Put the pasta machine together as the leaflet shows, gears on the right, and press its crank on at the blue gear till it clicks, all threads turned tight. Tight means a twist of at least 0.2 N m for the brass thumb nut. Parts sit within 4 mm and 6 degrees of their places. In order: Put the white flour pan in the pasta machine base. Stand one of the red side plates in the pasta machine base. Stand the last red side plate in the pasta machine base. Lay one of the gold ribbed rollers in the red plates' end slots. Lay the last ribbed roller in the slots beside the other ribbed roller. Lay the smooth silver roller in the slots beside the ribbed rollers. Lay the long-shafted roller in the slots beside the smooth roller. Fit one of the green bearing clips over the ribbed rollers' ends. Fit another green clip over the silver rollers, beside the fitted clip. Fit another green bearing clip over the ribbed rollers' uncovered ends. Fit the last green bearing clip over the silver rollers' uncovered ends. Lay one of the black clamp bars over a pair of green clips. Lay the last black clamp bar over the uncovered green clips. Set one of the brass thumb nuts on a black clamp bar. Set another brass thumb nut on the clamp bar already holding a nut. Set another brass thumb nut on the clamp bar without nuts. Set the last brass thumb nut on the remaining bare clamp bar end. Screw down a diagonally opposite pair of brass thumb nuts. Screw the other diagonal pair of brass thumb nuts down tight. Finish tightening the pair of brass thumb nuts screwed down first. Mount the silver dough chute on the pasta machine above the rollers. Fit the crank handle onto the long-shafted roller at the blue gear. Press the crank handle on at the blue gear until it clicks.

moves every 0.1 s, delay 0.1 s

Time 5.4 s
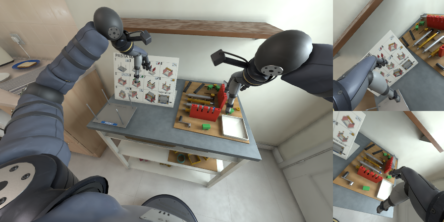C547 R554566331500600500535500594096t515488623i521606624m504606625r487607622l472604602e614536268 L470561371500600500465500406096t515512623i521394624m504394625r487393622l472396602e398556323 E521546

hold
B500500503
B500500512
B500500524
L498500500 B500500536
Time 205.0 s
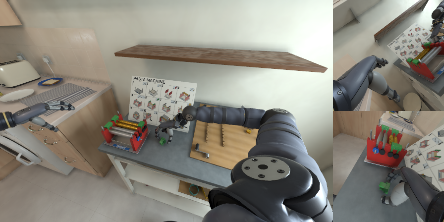C539 R493626349483594471415501553048t515516624i523579625m507579625r490540566l479540559e597568324 L378585347535582545450557435096t515512623i521394624m504394625r487393622l472396602e380580244 E467539

R501502503482502512500t501500500i500499500m499500500
R501502501483502511500t501505500i500497500m500498500r500500499
R501502500486501509500t500501500i500498500m500498500r500500501
R501501500491501506500t500504500i500497500r501500500
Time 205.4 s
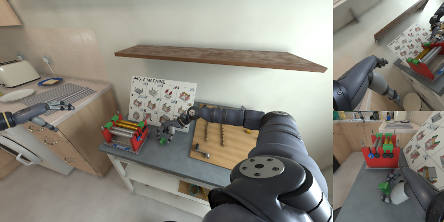C539 R493626349466578448417501556039t515521624i523574626m506575625r490540566l479540559e597571323 L378585347535582545450557435096t515512623i521394624m504394625r487393622l472396602e380580244 E467539

R500500500495500503500t500499500i500499500m500499500e499500501
Rt500499500
R500500500500500500500i500501500
Rr499500500
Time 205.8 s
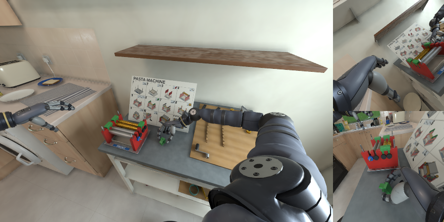C539 R493627349461571441417501556035t515522624i523572625m506573625r491540566l479540559e597572324 L378585347535582545450557435096t515512623i521394624m504394625r487393622l472396602e380580244 E467539

hold
hold
R500500500501501500500t500502500i500499500
R500500500501502500500t500507499i500496499m500497499r500500499l500500499
R501501500501502500500t500505500i500495500m500496500r500500501l500499500
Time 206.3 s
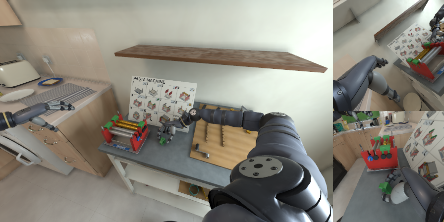C539 R493627349460572443418500557035t515523624i523572625m506573625r490540566l479540559e597572323 L378585347535582545450557435096t515512623i521394624m504394625r487393622l472396602e380580244 E467539

Rt500504500i500496500m500496500r500500501
Rt500502501i500496501m500497501l500500501
Rt500502500i500496500m500496500
Rt500504500i500494500m500496500
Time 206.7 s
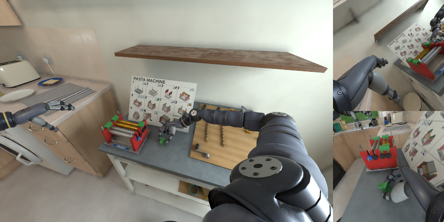C539 R493627349460572444419500558024t515528625i523566626m506568625r490540566l478539560e597571323 L378585347535582545450557435096t515512623i521394624m504394625r487393622l472396602e380580244 E467539

Rt500505500i500494500m500495500
Rt500499500i500499500m500496500
Rt500502499i500497499m500499500
Rt501510497i499494498m500497498r500500498l501500499
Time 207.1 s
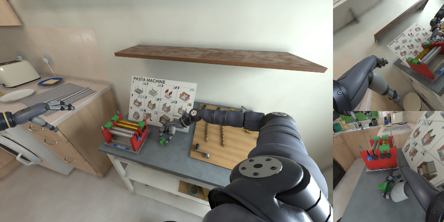C539 R493627350460572444419500558020t515528625i524563626m506563625r490540567l478539560e597571323 L378585347535582545450557435096t515512623i521394624m504394625r487393622l472396602e380580244 E467539

Rt501519494i499491497m500495497r500500497l501500497
Rt502522493i498489496m499492496r500500497
Rm499492497r500500497l501500497
Rt503520494r500500497
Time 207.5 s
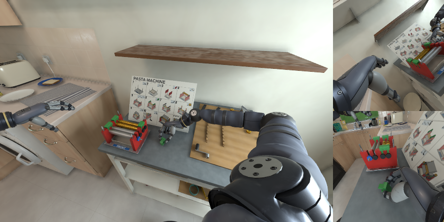C539 R493627349460572444419500558017t515531624i524562625m506563624r490540563l479539557e597571323 L378585347535582545450557435096t515512623i521394624m504394625r487393622l472396602e380580244 E467539

Rr500500497l500500498
Rr500500497l500500498
hold
Rr500501497l500501498
R500497500
R500491500
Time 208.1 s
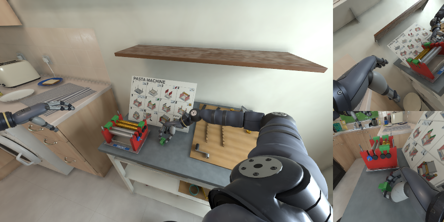C539 R493627349460572444419500558017t515531624i523562625m506563625r490540558l479540553e598571323 L378585347535582545450557435096t515512623i521394624m504394625r487393622l472396602e380580244 E467539

R499483499502500499500r500501499l500501498
R498475498504499498500
R495470496509497496500
R490467493516495492500r500501499l500501500
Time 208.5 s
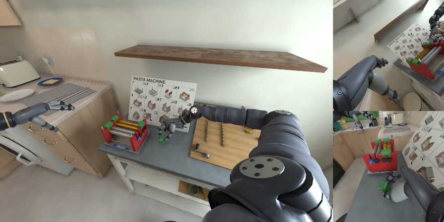C539 R493620349461574446418499558017t515531624i523562625m506563625r490541557l478541551e599568323 L378585347535582545450557435096t515512623i521394624m504394625r487393622l472396602e380580244 E467539

R483465490522494489500
R478465489526493488500
R473467489528493488500r499501499
R469470491528494488500
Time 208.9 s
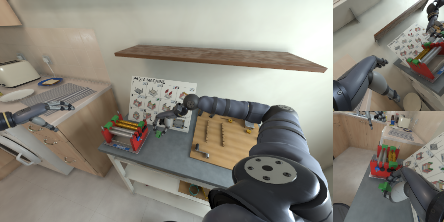C539 R487606346477592469413495549017t515531624i523562625m506563625r490542556l478542551e596565326 L378585347535582545450557435096t515512623i521394624m504394625r487393622l472396602e380580244 E467539

R466475493528496488500
R462481497528496489500
R462489498527497489500e438503527
R465497498525497489500e442500521
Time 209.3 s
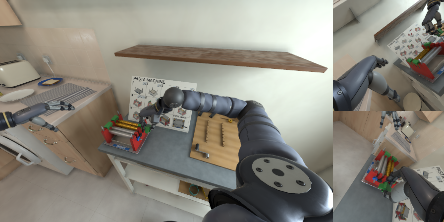C539 R473596345496600509409492540017t515531624i523562625m506563625r489543556l478542551e576568339 L378585347535582545450557435096t515512623i521394624m504394625r487393622l472396602e380580244 E467539

R472504496522497490500
R479509493519497491500
R485509493516498493500
R491508495511498495500
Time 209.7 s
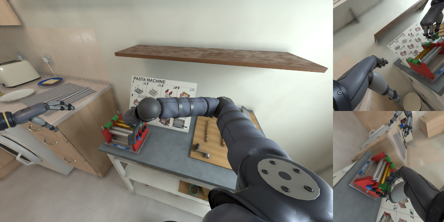C539 R461596344509591541406494534017t515531624i523562625m506563625r489543556l478542551e553569345 L378585347535582545450557435096t515512623i521394624m504394625r487393622l472396602e381580244 E467539

R495506497506499497500
R498503498503500499500
hold
hold
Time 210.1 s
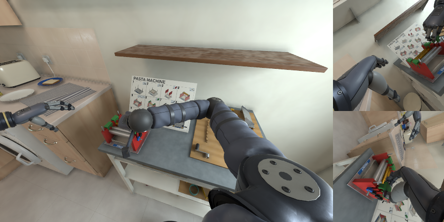C539 R458598343513585551405495532017t515531624i523562625m506563625r489543556l478542551e547570346 L378585347535582545450557435096t515512623i521394624m504394625r487393622l472396602e381580244 E467539

hold
hold
R501503501
R501507502
R500511501
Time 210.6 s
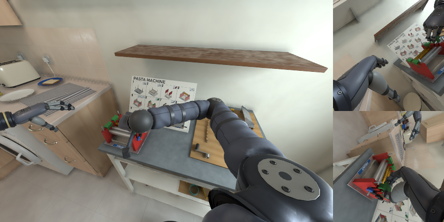C539 R458599344513585551405495532017t515531624i523562625m506563625r489543556l478542551e547570346 L378585347535582545450557435096t515512623i521394624m504394625r487393622l472396602e381580244 E467539

R500513500
R500511500
R500508500
R500506500
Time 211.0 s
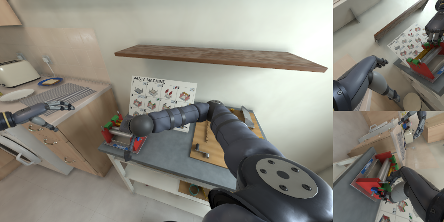C539 R458604344513585551405495532017t515531624i523562625m506563625r489543556l478542551e548573345 L378585347535582545450557435096t515512623i521394624m504394625r487393622l472396602e380580244 E467539

R500505500500499500500
R500503500
hold
hold
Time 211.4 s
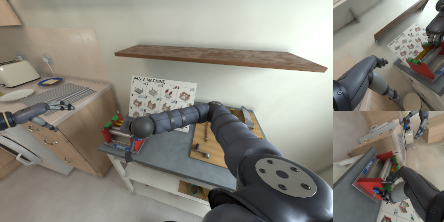C539 R458606344513585551405495531017t515531624i523562625m506563625r489543556l478542551e548574345 L378585347535582545450557435096t515512623i521394624m504394625r487393622l472396602e380580244 E467539

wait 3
Rt502515496i499491498m500494498
R501500500499500500500t501505499i500497499m500498499
Rt500499500i500501500m500501500
R500500500501500500500t500498500i500502500m500502500
Rt500497500i500503500m500503500
Rt500496500i500504500m500504500
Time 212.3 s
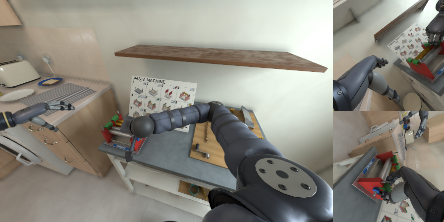C539 R458606344513585551405495531021t515529624i524564626m506565625r489543556l478542551e548574345 L378585347535582545450557435096t515512623i521394624m504394625r487393622l472396602e380580244 E467539

Ri500504500m500503500r500500501l500500501
Rm500501500r500500503l501498503
R500498500r500499503l501497504
R500494500r500498506l500499504
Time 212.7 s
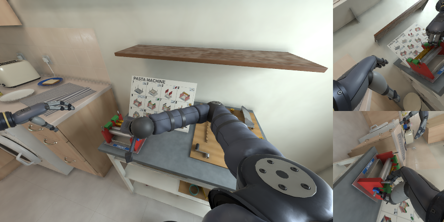C539 R458606344513585552405495531028t515525624i524568626m506569625r490542557l478541552e548574345 L378585347535582545450557435096t515512623i521394624m504394625r487393622l472396602e380580244 E467539

R500490500r500499504l500500503
R500484500r500500504l500500503
R500481500r500500502e497487503
R500483500r500500502l501500502
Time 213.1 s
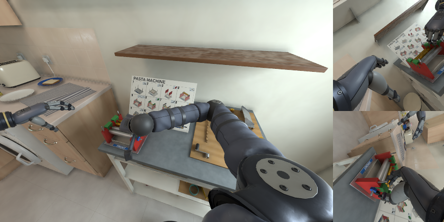C539 R458602344513585552405495531029t515525624i524569626m506568625r490541563l478540557e548572345 L378585347535582545450557435096t515512623i521394624m504394625r487393622l472396602e380580244 E467539

R501487500r500500502
R500493499l501500501
Rr500499501
R500500500l500499501
